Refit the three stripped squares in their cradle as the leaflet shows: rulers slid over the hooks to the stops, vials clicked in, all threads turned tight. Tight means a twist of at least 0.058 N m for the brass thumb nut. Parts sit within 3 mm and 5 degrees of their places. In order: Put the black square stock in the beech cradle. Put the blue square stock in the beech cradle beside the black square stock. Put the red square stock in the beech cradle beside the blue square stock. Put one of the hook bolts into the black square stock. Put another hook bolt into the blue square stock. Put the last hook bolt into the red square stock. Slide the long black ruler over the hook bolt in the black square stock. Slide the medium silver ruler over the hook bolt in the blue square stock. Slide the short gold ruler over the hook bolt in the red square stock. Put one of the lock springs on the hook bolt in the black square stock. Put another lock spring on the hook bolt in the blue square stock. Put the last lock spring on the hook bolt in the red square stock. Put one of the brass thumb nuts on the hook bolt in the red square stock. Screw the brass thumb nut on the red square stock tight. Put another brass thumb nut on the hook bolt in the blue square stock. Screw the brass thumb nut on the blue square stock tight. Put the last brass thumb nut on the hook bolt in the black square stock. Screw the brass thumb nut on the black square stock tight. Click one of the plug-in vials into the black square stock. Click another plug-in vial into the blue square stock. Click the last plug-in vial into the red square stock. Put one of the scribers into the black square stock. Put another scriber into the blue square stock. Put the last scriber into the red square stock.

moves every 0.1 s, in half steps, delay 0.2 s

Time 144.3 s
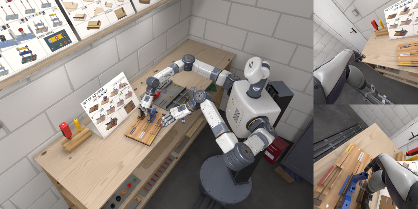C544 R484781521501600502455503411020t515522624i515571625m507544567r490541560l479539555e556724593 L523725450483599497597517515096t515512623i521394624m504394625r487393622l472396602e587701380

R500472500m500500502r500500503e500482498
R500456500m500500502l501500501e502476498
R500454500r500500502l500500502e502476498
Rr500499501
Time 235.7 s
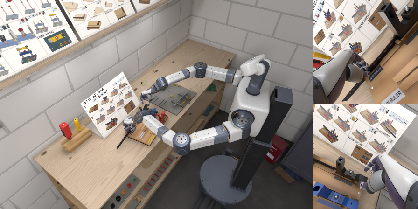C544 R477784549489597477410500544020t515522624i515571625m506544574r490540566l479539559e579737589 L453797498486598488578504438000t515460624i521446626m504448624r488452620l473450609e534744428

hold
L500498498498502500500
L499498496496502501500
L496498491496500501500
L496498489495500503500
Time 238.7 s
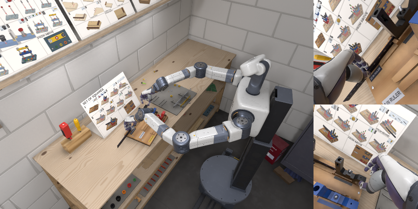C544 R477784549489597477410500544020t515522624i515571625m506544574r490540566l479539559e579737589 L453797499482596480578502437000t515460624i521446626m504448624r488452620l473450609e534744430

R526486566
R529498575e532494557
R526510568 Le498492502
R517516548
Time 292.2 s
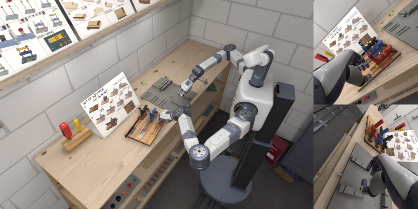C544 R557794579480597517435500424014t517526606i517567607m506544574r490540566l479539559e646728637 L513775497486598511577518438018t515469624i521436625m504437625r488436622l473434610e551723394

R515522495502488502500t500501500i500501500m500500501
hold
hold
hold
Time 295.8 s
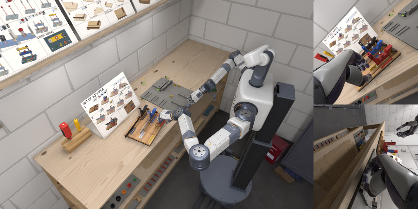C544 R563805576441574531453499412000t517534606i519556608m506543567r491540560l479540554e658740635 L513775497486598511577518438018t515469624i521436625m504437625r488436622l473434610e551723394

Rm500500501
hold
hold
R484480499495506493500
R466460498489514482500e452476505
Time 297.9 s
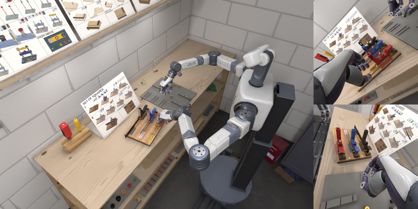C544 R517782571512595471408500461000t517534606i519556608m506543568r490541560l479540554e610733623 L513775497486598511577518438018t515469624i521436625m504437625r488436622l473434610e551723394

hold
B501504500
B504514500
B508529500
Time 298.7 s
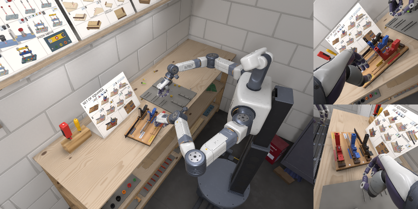C544 R507782558512595471408500461000t517534606i519556608m506543568r490541560l479540554e601733609 L503775483486598511577518438018t515469624i521436625m504437625r488436622l473434610e541723380

B513547499
B510535500
B505520500
hold
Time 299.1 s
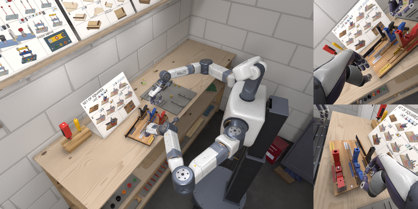C544 R495782540512595471408500461000t517534606i519556608m506543568r490541560l479540554e588733592 L490776465486598511577518438018t515469624i521436625m504437625r488436622l473434610e528723363

hold
hold
hold
hold
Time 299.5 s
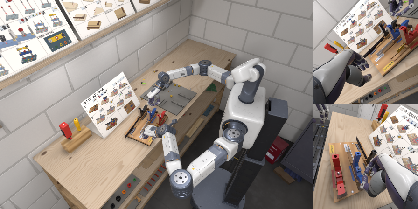C544 R495781540512595471408500462000t517534606i519556608m506543568r490541560l479540554e588733591 L491775465486598511577518438018t515469624i521436625m504437625r488436622l473434610e527723362

hold
R500500498
hold
hold
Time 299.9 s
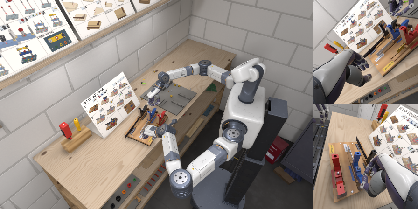C544 R494782539512595471408500461000t517534606i519556608m506543568r490541560l479540554e587733591 L490775464486598511577518438018t515469624i521436625m504437625r488436622l473434610e527723361

hold
hold
R488490500493504497500 L487486516502500502500
R474482499485510495500 L473472536505500505500
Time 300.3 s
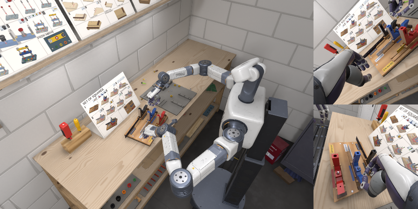C544 R494782539512595471408500462000t517534606i519556608m506543568r490541560l479540554e587733591 L490775464486598511577518438018t515469624i521436625m504437625r488436622l473434610e527723361

R455486502473520491500 L451468564508502510500
R441498501465524489500 L436472579510502512500
R435510500459528488500 L428478590512502514500
R435516498457528490500 L426482592513500517500e459512576
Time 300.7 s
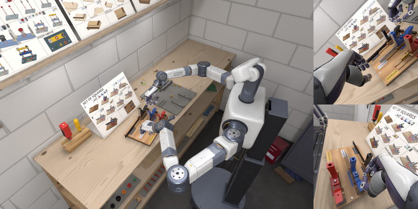C544 R487779539513588455404500472000t517534606i519556608m506543568r490541560l479540554e583736587 L482770475481597516575525438018t515469624i521436625m504437625r488436622l473434610e521723370

R441524499459526492500 L428486592513500517500e462512580
R447528498464524495500 L428488592513502517500e466512583
R462530499476518497500t501503499i501496499 L428492592513502515500
R476526499484512499500i500497499 L426494592513502517500
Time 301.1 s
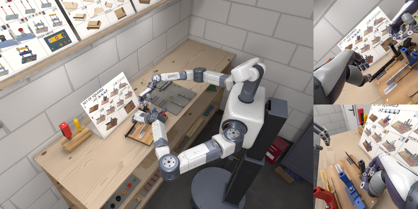C544 R475782537508572431401500488000t517534606i519556608m506543568r490541560l479540554e576744578 L467767493472593524571537440018t515469624i521436625m504437625r488436622l473434610e514725385

R488516500t501502499 L428496592513500517500
L428500592513500517500
L430506589513500515500e493528592
L436512581512502514500
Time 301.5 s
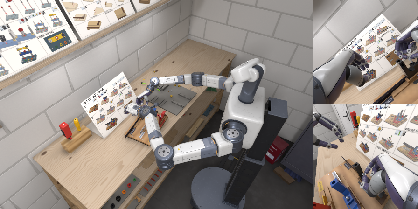C544 R471786537505567426400500494000t518534607i519555608m506543568r490541560l479540554e574747575 L453766512463587531567548443018t515469624i521436625m504437625r488436622l473434610e510731402

L452516560510502512500
L469520537507500507500
L485516515
L495506505
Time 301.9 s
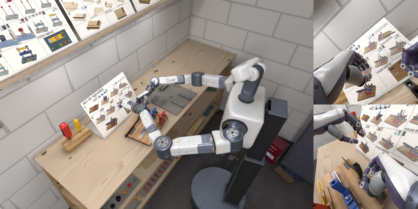C544 R471786537505567426400500494000t518534607i519555608m506543568r490541560l479540554e575747575 L443768524458583537562556446018t515469624i521436625m504437625r488436622l473434610e510735416

hold
hold
hold
R502506502500500508500
R501512504501500515500
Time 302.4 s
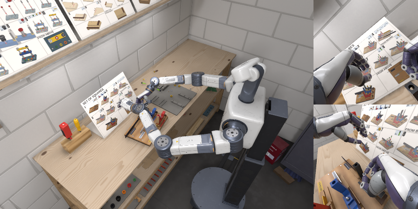C544 R471786537505567426400500494000t518534607i519555608m506543568r490541560l479540554e574747575 L442769525457582537562557447018t515469624i521436625m504437625r488436622l473434610e510736418

R501516504500500512500
R500512502
hold
hold
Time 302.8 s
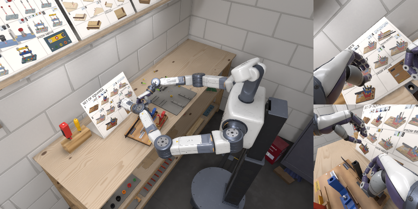C544 R471788538500567426400493494000t518534607i519555608m506543568r490541560l479540554e576750575 L442769525457582537562557447018t515469624i521436625m504437625r488436622l473434610e510736418

R500500500
hold
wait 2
R500510500
R500520500t499502499l500500501
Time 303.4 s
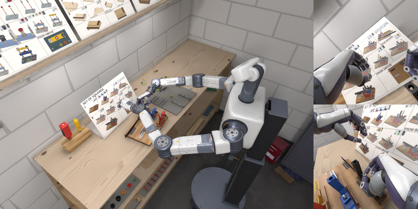C544 R471789537500567426400493494000t518534607i519555608m506543568r490541560l479540554e576750575 L442769525457582537562557447018t515469624i521436625m504437625r488436622l473434610e510736418

R500520500
R500514500
hold
hold
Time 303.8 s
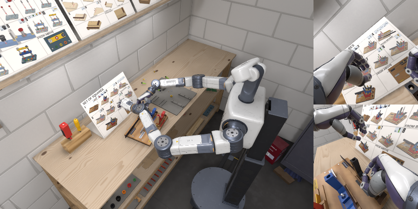C544 R471792538500567426400493494000t517534607i519555608m506543568r490541560l478540555e576752574 L442769525457582537562557447018t515469624i521436625m504437625r488436622l473434610e510736418

hold
Rt500501500i500498499
Rt501500500i500499500
Rt500498500i500502500
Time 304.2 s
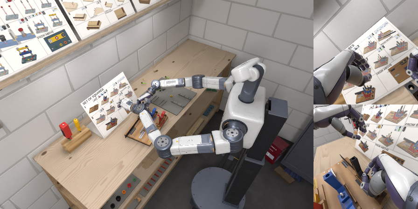C544 R471792537500567426400493494000t517534607i519555608m506543568r490541560l478540555e576752574 L442769525457582537562557447018t515469624i521436625m504437625r488436622l473434610e510736418

Rt500495501i500505500
Rt499491500i499511499m500500502r500500502l500500501
Rr500499503l500499502
Rt499494500i499505500m500500504l501499503
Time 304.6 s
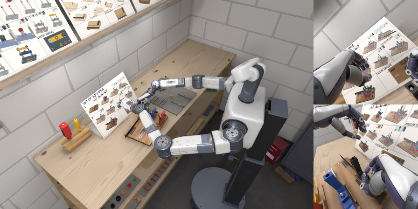C544 R471792537500567426400493494008t518529607i518561608m506543568r490541561l478540555e576752574 L442769525457582537562557447018t515469624i521436625m504437625r488436622l473434610e510736418

Rt500499500m500500504r500500502l501499503
R500496500t501503500r500500502
R500488500t500504500m500500502r500500502
R500480500r500500502l500500501
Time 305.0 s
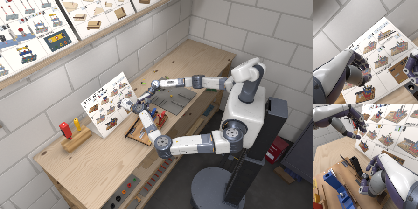C544 R471792537500567426400493494014t517525607i517566608m506543573r490540564l479539559e576752574 L442769525457582537562557447018t515469624i521436625m504437625r488436622l473434610e510736418

R500472500
R500476500
hold
R500496500
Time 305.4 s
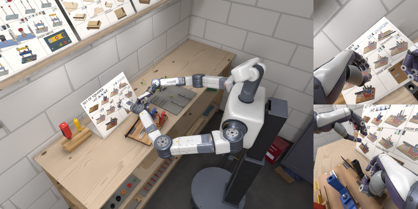C544 R471788537500567426400493494012t517528607i517566608m506543574r490540566l478539560e577750575 L442769525457582537562557447018t515469624i521436625m504437625r488436622l473434610e510736418

hold
hold
R500480500e500484510
R500462500
R500448500 L500500500
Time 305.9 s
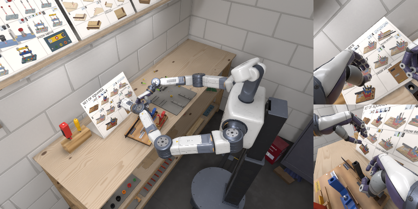C544 R471786537500567426400493494011t517528607i517566608m506543574r490540566l478539560e577749576 L442769525457582537562557447018t515469624i521436625m504437625r488436622l473434610e510737418

R500452500
R500468500
R500486500
hold
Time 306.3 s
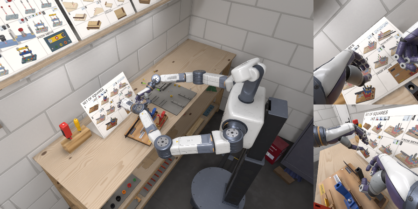C544 R471777537500567426400493494011t517528607i517566608m506543574r490540566l478539560e577745579 L442769525457582537562557447018t515469624i521436625m504437625r488436622l473434610e510737418

hold
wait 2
Rt501497504i499504506
Rt501487513i498516515
Rt500473517i498530516
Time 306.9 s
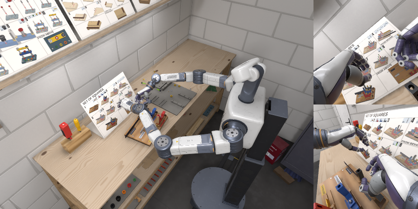C544 R471777537500567426400493494013t517527608i517567610m506543574r490540566l478539560e577745579 L442769525457582537562557447018t515469624i521436625m504437625r488436622l473434610e510737418

Rt498467511i499532507
Rt498474503
Rt498487498i500508498
hold
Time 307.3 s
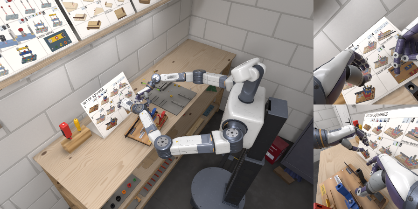C544 R471777537500567426400493494066t516492624i515603624m506543574r490540566l478539560e577745579 L442769525457582537562557447018t515469624i521436625m504437625r488436622l473434610e510737418

hold
hold
Rt500499500
hold
hold
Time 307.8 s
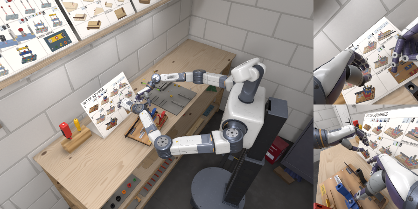C544 R471777537500567426400493494072t515487623i515605623m506543574r490540566l478539560e577745579 L442769525457582537562557447018t515469624i521436625m504437625r488436622l473434610e510737418

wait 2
R513492517506496501500t500507502i500495502 L506492489496492489500
R527486538514492501500t500517502i500481502 L515486476494482477500
R545486564520486502500i500483502 L524492458491472462500
R558494578526480503500t499510500i500489500e535474539 L533510445489466449500e495462485
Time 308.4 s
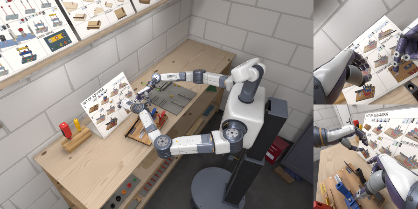C544 R474776541502570429401493491060t515495625i515597626m506543574r490540566l478539560e579743581 L443768523461585534569552449018t515469624i521436625m504437625r488436622l473434610e509734417

R565502586528478503500t499508499i500490499e541476540 L534524437491464441500e495470485
R565508588528478503500t500510500i500490500e540476538 L534532437495464440500e499484482
R565512588528480505500t500511500i500488500 L535540433499464439500e501498476
R565512588528478505500t500510500i500488500 L535546431503466440500
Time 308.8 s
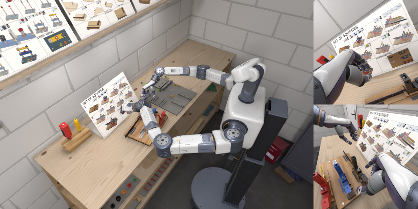C544 R486777557508582443403494477037t515510625i515580625m506543574r490540566l478539560e586739588 L450772511487596523592521466018t515469624i521436625m504437625r488436622l473434610e509729413

R567514586527478507500t500509500i500489500 L533552433509470443500
R567518586527480507500t500509500i500494500 L530556440512474449500
R565520584527480507500t501500500 L520550457511482463500
R565520584527480509500t501505499i501493499m500500499r500500499l501500499 L513542472506490477500
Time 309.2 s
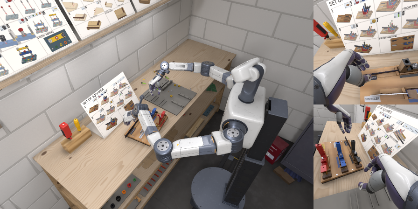C544 R499780575511591460407495463018t515522625i515567626m506543574r490540566l478539560e596737594 L458781499518594529598485486018t515469624i521436625m504437625r488436622l473434610e510732406

R565522586527480509500t500502499i500498499m500501500r501500500l501500500 L506526489
R567524586526480511500t500507499i500495499m500500499r500500499l500500499e557490523 L501510496
R567526586526480511500t499503500i499503500m500500501r500500501l500500501
R567528584526482511500t500501500i500499500r499500500l501500500
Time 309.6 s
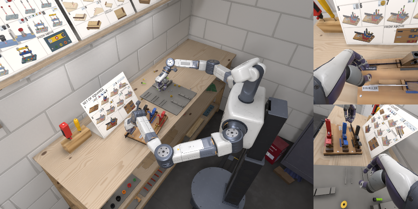C544 R511784592509597479413497450013t515526624i515563625m506544573r490540565l479539559e606736599 L460787496526591533596476490018t515469624i521436625m504437625r488436622l473434610e511735403

R562530579524482511500i500503501r500500501l500500501
R556532572520484510500
R541532553515488509500
R526528533509492506500
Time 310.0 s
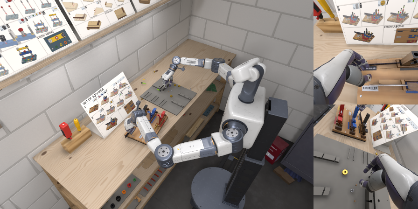C544 R524790608502600496420499439012t515527624i515566626m507543574r490540566l478539560e616736602 L460787496526591532596476490018t515469624i521436625m504437625r488436622l473434610e511735403

R513518515
hold
hold
hold
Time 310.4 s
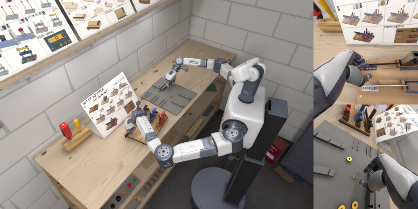C544 R527794613500600500423500437013t515527624i515566626m507543574r490540566l478539560e619737602 L460787496526591532596476490018t515469624i521436625m504437625r488436622l473434610e511735403

R503514496
R508526491
R510534488
R510532490502502500500
R507528493
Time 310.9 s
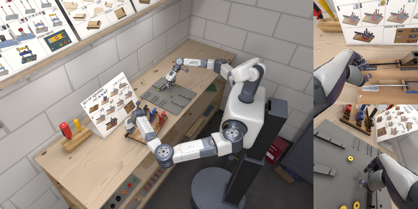C544 R528797612500600500423500437013t515527624i515566626m507543574r490540566l478539560e620738602 L460787496526591532596476490018t515469624i521436625m504437625r488436622l473434610e511735403

R505522497
R500518498e498500500
R498516500
hold
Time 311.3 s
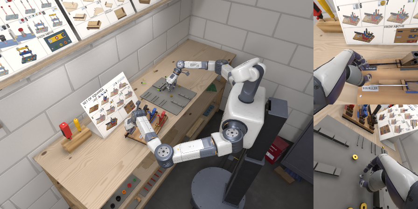C544 R529802610500600501422500437013t515527624i515566626m507543574r490540566l478539560e621739602 L460787496526591532596476490018t515469624i521436625m504437625r488436622l473434610e511735403

R500504500
hold
Rt500504501i500494500
hold
Rt500504500i501493499
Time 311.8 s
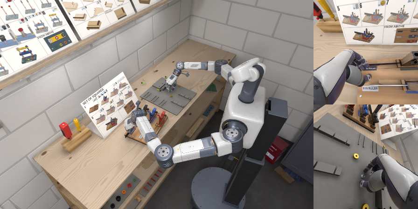C544 R529804610500600501422500437013t515527624i515566626m507543574r490540566l478539560e621739602 L460787496526591532596476490018t515469624i521436625m504437625r488436622l473434610e511735403

Rt500506500i501493500
hold
Rt500505500i501495500
Rt500502499i500496499
